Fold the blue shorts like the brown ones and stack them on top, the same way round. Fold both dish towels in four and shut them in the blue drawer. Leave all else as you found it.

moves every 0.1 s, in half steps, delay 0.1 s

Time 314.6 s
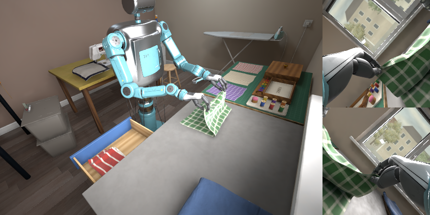C536 R555630419552576460567435464000t518544622i524559624m504558625e444616464 L595630470551576460450565557000t517453623i522440626m505444623e535615571

R468526520498500498500 L468526520498500496500
R470526520498500498500 L470528520
R470528522498500498500 L470528520498500498500e480512526
R470530522498500498500 L470530520498500498500e490508530
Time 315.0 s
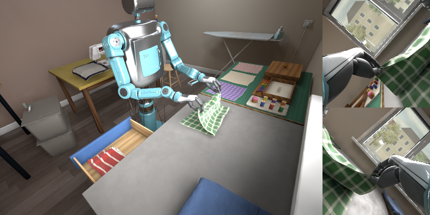C536 R548636423553574459566433466000t518544622i524559624m504558625e437621470 L588636474553574459451566557000t517453623i522440626m505444623e528619576

R472532520498500496500 L472532520498500496500e492506530
R472532518 L472532520e490506526
R474534518498500498500 L474532518498502498500e482508522
R474532518496500498500 L476534518498500498500e474512518
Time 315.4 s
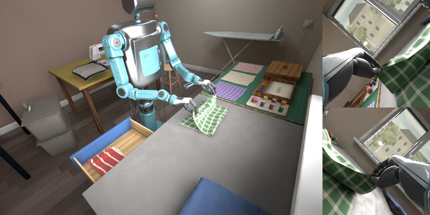C536 R542642427554572458565432466000t518544622i524559624m504558625e432623477 L582642478555572458453568556000t517453623i522440626m505444623e526621582

R476534520 L476536518498500498500e480508518
R476534518498500498500i496477490 L476536518498500498500e490504520
R478536516498502496500 L478534518498500498500e488504516
R480536516i497476489 L478534516498500498500e482506512
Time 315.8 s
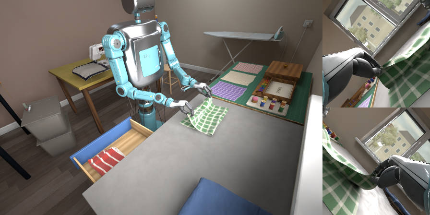C536 R537650431556571456564430468000t517545622i521559624m504557625e429625487 L577650482556571456454570555000t517453623i522440626m505444623e522622586

R484530512498500498500 L482530512498500498500
R486524510t505533480i501476488 L486526508
R490518506 L492516506
R494512504m501487493 L494512504500500498500
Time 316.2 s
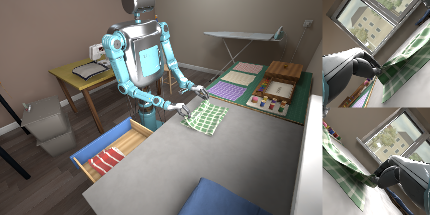C536 R534656434557569456562429468000t516544622i521559625m504556625e429626496 L574656484556570456455571554000t517453623i522440626m505444623e518623588

L498506502
Rm501486493
hold
hold
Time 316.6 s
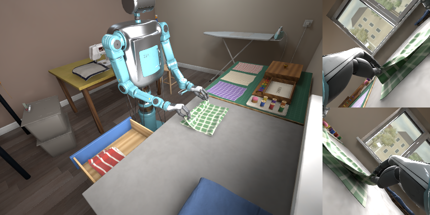C536 R533657434557569456562429468000t518545622i523559625m505557625e430626498 L573657485557569456455571554000t517453623i522440626m505444623e518623588

hold
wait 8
Re496500494
Re490502484
Re478502464
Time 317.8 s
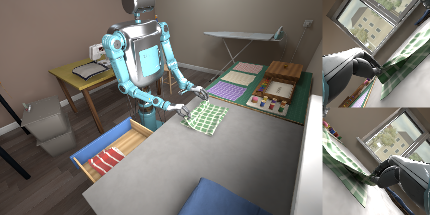C536 R533657434557569456563429468000t518545622i523558625m505558626e430626497 L573657485557569456455571554000t517453623i522440626m505444623e518623588

Re468500440
Re468494428
Rt504530481i497476488e474492432
R498502502t504529482e484494454 L498502502
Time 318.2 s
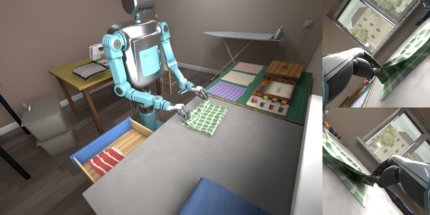C536 R533656434557569455562429468000t516548621i523558625m505553623e424625487 L573657485557569456455571554000t517453623i522440626m505444623e518623588

R496506504e490496478 L494506506
R494510506 L490510510
R492514508 L488514510
R490518510 L486516512500500502500
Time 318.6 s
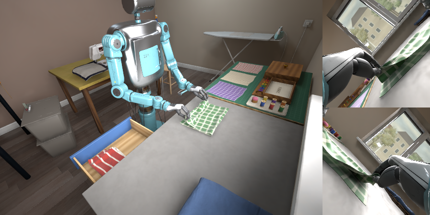C536 R532657435557569455562429468000t515549621i521558625m505553624e421624480 L572658486557569456455571554000t517453623i522440626m505444623e517624589

R488516510i499475488 L486516512
R488516510 L486516512
R490514508m500489494 L488514512
R494510506 L490510508
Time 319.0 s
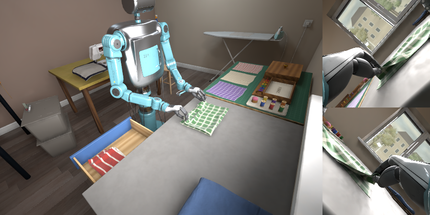C536 R530661437557569455562429468000t515549620i521559625m505553624e420624481 L569661488556570456455571554000t517453623i522440626m505444623e516624591

R496506502t505527483i499475488 L494506504t504466479i497530486
R500502500t503516492i499482493m500494497 L498502500t501478488i498522491m500506498
R504498498t501496501i500494499m499503500 L502498498t499499498i499509497m500501501
R506494498t500483504i500502500m499509501 L504494496t498514501i499499499m499494502
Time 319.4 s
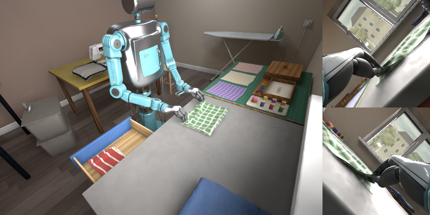C536 R529662437557569455562429468000t516550620i521559625m505552624e419624480 L568662490556570456455571554000t517453623i522440626m505444624e515624592

R504494498i501500500m500508501 L504494496t497511501i498502499m500497502
R504494498t499478503i500506500m500512501 L502494496t498517501i498495499m499491501
R504496498t499492501i500503500m500504500 L502496496t499507501i499497500m500498500
R504496498t500492500i500507500m500507500 L502496498498500500500t500508500i500492500m500493500
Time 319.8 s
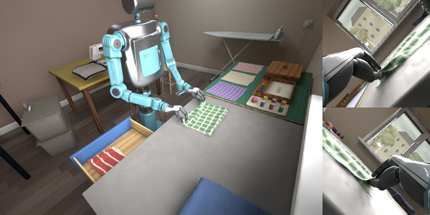C536 R530661437557569455563429468012t516533624i521560625m504561625e420624481 L568661489556570456455571554010t515465624i521441625m504440626e515624592

R504496498t500499500i500503500m500502500 L504496498t500501500i501497501m500498500
Rt500495500i500507500m500506500 L502496498t501506500i501492500m500493500
R502496498 L502496498t500505500m500494500
Li500495500m500495500
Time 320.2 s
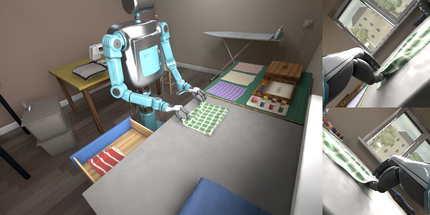C536 R531661436557569455563429468025t515527624i521567625m504567625e420625481 L569661488556569455455571553022t515472624i521435626m504434626e515624591

hold
hold
R498500502 L498500500
R496502504t500499500i500501500m500501500 L496502504t500501500i500499500m500499500
R490502508 L490502508
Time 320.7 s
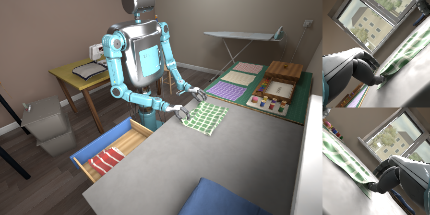C536 R531660436557569456562429468032t515524624i521570625m504570625e420625481 L569660488556569455455572553031t515476624i521430626m504430626e515624591

R484500510t500498500i500501500m500501500 L486500512t500502500m500499500
R480500512m500501500 L484500516
R480500514t500498500i500501500m500502500 L482502518t500502500i500499500m500499500
R480500516 L480500518
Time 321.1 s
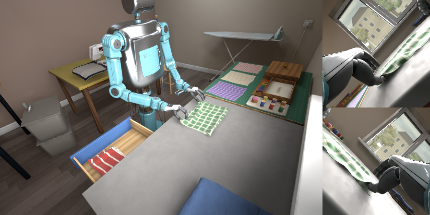C536 R528660438557569455562429468034t515522624i521571625m504571625e417625482 L566660491556569455455571553034t515477624i521429626m504429626e514624594

R478500516t500498500i500502500m500502500 L480500518t500502500i500498500m500498500
R478498516 L480496516
R480494514i500502500 L482494516t501502500i500498500m500498500
R482492512 L484492514
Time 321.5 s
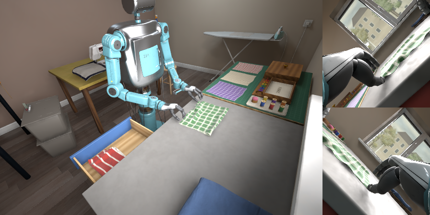C536 R523660442557569456563429468038t515521624i521573625m504573625e412624484 L562660494556569455455572553037t514479624i521427626m504427626e511624598

R486490510 L486492512
R490494508 L490494508
R494496504 L494496506
L498498502
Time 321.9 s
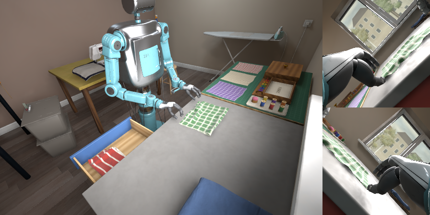C536 R520658444557569456562429468039t515520624i521574625m504574625e409624486 L559659497556569455455571553039t515480624i521426626m504426626e509624601

hold
hold
R500496500502498502500t501499500m500501500 L500496500502500502500
R500492500504498504500t501498500i500501500m500502500 L500492500504502504500t500502500i500499500m500499500
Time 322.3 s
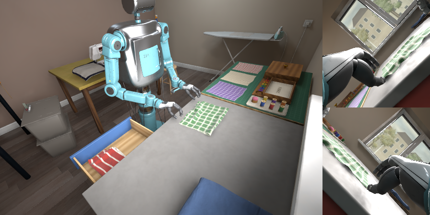C536 R520658444557570456563429468039t515520624i521574625m504574625e408624486 L559658497556569455454571553040t515480624i521426626m504426626e509624602

R502484500506496508500 L498486500508504510500
R504474498510494512500t500497500i500503500m500502500 L498478500510506514500t500502500i500498500m500498500
R506468498514490516500i500502500 L498470498514510518500t500502500
R506468502518488522500t500497500i500503500m500502500 L498466496516512520500t500502500i500498500m500498500
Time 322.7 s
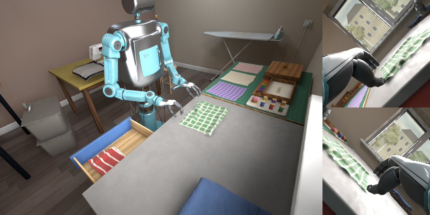C536 R520654444553576462568435467043t515518624i521576625m504576625e407623482 L558655497549576458451564559043t515482624i522424626m504424626e510624603

R508470502520486524500m500502500 L496466496518512522500t500502500i500498500m500498500
R508470502520486524500t500497500i500502500m500503500 L494468496520512524500t500502500
R508472502520486524500i500502500 L496472494520514526500t500503500i500497500m500497500
R510476504520486524500t500497500i500502500m500502500 L496476494518514526500t500502500
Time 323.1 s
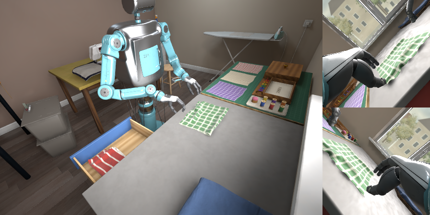C536 R521648445542588477581452466048t515515624i521578625m504579625e408615459 L557648497532588465448547571047t515484624i522422626m504422626e523620604

R512480504516482522500i500503500m500502500 L496480494518518520500t500503500i500497500m500497500
R514482504510478520500t500498500m500502500 L496484492516522514500
R514486502506474516500t500497500i500503500m500503500 L496486492514526508500t500503500i500497500m500497500
R518488500504470514500 L496486492514528506500m500498500
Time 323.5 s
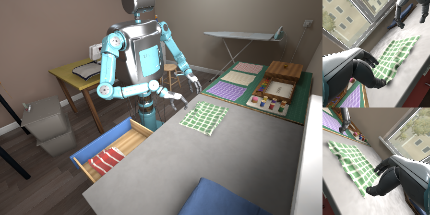C536 R524644446530595490592469475053t515513624i521581625m504581625e414606445 L555644495516595474454531583053t515487624i522419626m504419626e537614602

R522488500502470514500t500497500i500502500m500503500 L496486490514528506500t500503500i500497500m500497500e556462486
R524486500502470514500i500502500 L496488490512528506500
R526488502502470514500t500497500i500502500m500502500 L496490490512528506500t500503500i499497500m500497500
R526490502502470514500i500502500m500502500 L494492488512528506500
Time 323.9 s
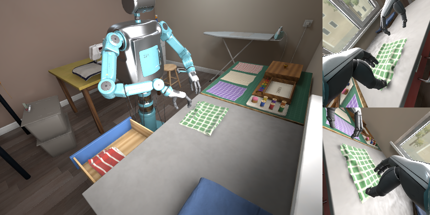C536 R528642446521598497598479496059t515510624i521584625m504584625e422597435 L554642494508598480471521593058t515490624i522416626m504416626e548607599

R528494502502470514500t500497500i500503500m500503500 L494492488514528504500t500503500i500497500m500497500
R528494502502470512500 L494494488514528504500
R528496502500470512500t500498500i500503500m500502500 L492496488510528504500t500503500i500498500m500498500
R528498504500468510500t500498500m500502500 L492498488508530504500i500498500m500498500
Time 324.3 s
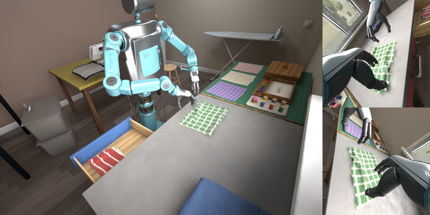C536 R533640447512599501598488518064t515507624i521586625m504587625e432590431 L553640491502599489491511599064t515492624i521414626m504413626e555600593

R528498506500468506500t500498500i500502500 L492498488506530502500t500502500
R526500506498468504500t500498500m501502500 L492500488504530500500t500503500i500498500m500498500
R528500508498466504500t500498500i500502500 L490500488504532500500
R528500508498466504500t500498500m500502500 L490502488504532500500i500498500m500498500
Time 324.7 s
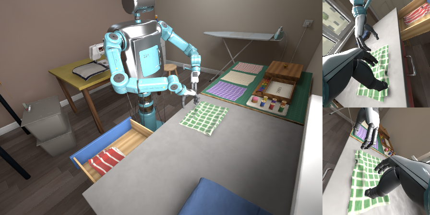C536 R539640448506600502591493540068t515505624i522588625m504588625e443587431 L551640489499600493513507599068t515495624i521412626m504411626e559596588

R530502508498468502500t500498500i500502500m500502500 L492502488504530498500
R530502508498468502500t500498500i500502500m500502500 L490502488504530498500t500502500i500498500m500498500
R532502510498468502500t500498500m500502500 L488502486504530500500
R532502510498468502500t500498500i500502500m500502500 L490502486502530500500i500498500m500498500
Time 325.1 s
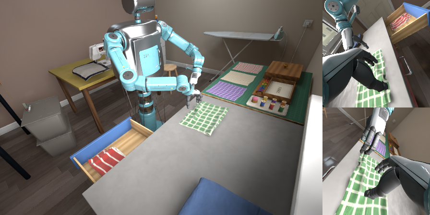C536 R545641450503600503579496561072t515503624i522591625m504591625e454586435 L549641487499600496536504593072t515497624i521410626m504410626e560594582

R526504510498474502500 L492504488502526500500
R520502508498478502500 L494504492502520500500
R514502504498486502500 L494502494502512500500
R510502502498492500500 L496500496500508500500
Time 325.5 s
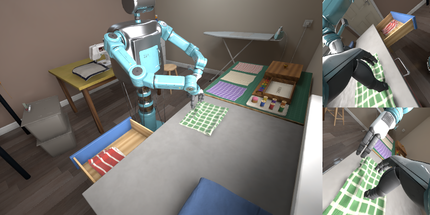C536 R550641452502600502566497575075t515502624i522592625m504592625e466584442 L547641484498600498551502586074t515498624i521408626m504408626e560593576

hold
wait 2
R500500500
L500500500
R500498500e500504490 Le508504498
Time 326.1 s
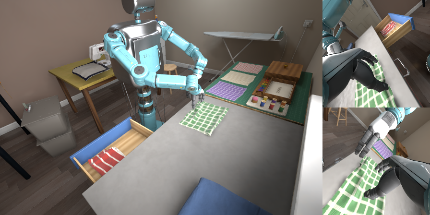C536 R551641452502600502565498576075t515502624i522592625m504592625e469583443 L547641484498600498553503585074t515498624i521408626m504408626e560592575

Re496510484 L500498500e512510500
Re496518482 Le514516500
Re496520482 Le514518498
R500498500e496524480 Le514522498
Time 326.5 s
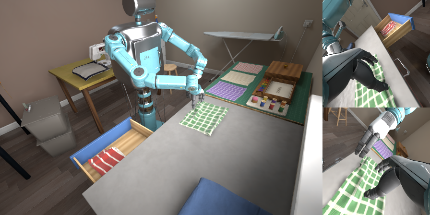C536 R551641452502600501565498576075t515502624i522592625m504592625e468585441 L547641484498600498553502585074t515498624i521408626m504408626e562594575

Re496526478 Le516526498
Re498526478 Le518526496
Re498526478 Le518526496
Re498528478 Le518526494
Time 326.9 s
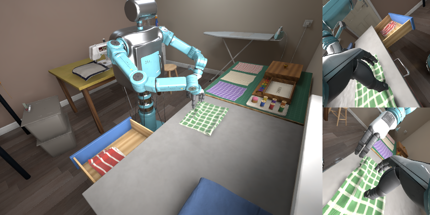C536 R551641452502600501565498576075t515502624i522592625m504592625e467591436 L546641484498600498553502585074t515498624i521408626m504408626e565600575

R500498500e500528480 Le518528494
Re502528480 Le518528492
Re502528480 Le518528492
Re502528480 Le518528490
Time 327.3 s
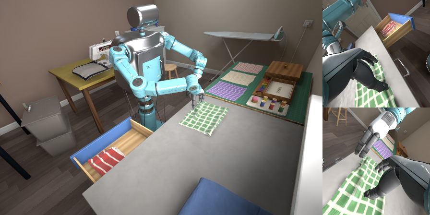C536 R551641452502600501565498576075t515502624i522592625m504592625e467597432 L546641484498600498553503585074t515498624i521408626m504408626e569605574

R500500500e504528480 Le518528490
Re504526482 L500500500e518528490
R500502500e504522486 Le514524490
Re504518490 L500502500e510518492
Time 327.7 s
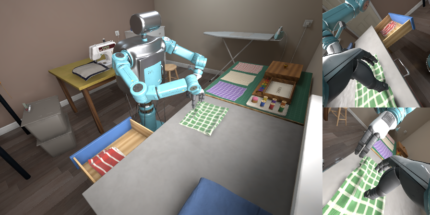C536 R551641452502600501565498576075t515502624i522592625m504592625e467603427 L547641484499600498553502585074t515498624i521408626m504408626e573612572

Re504514492 Le508512492
hold
R500502500e502506496 Le504506496
hold
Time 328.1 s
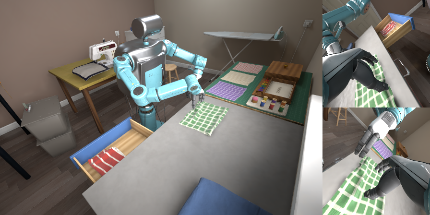C536 R551641452502600501565498576075t515502624i522592625m504592625e468605426 L547641484498600498553502585074t515498624i521408626m504408626e575614571

hold
hold
hold
hold
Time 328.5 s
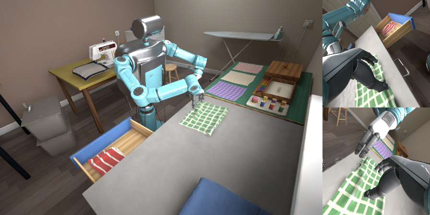C536 R551641452502600501565498576075t515502624i522592625m504592625e468606425 L547641484498600498553502585074t515498624i521408626m504408626e575615571

B502500500
B512499501
B527498502
B538497503
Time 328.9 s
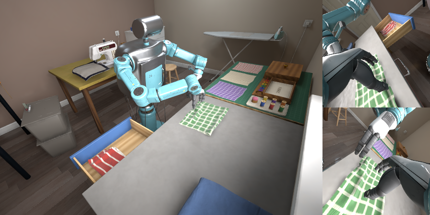C536 R552641451502600501565498576075t515502624i522592625m504592625e469606424 L548641483499600498553502585074t515498624i521408626m504408626e576615570

L504504496502500500500 B538497503
B527498502
hold
hold
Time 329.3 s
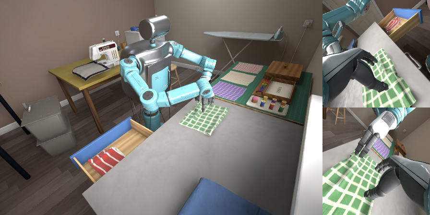C536 R565642441501600502564498577075t515502624i522592625m504592625e481606414 L560642473499600499553502585074t515498624i521408626m504408626e587615560

hold
hold
hold
hold
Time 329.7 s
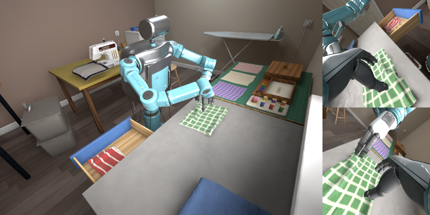C536 R564641441502600502564498577075t515502624i522592625m504592625e481606414 L559641473499600499553502585074t515498624i521408626m504408626e587615560

hold
hold
R506504500 L500504496
R514506502 L496506492t500501500
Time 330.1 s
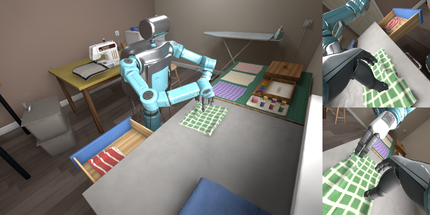C536 R565641441502600502564498577075t515502624i522592625m504592625e481606414 L559641473499600499553502585074t515498624i521408626m504408626e587615560

R524514504500498500500 L494514484500502500500
R534520504500496500500 L492520478500504500500
R540530504500494500500 L492528474500506500500
R542534504500494500500t500499500m500501500 L490534474i500499500m501499500
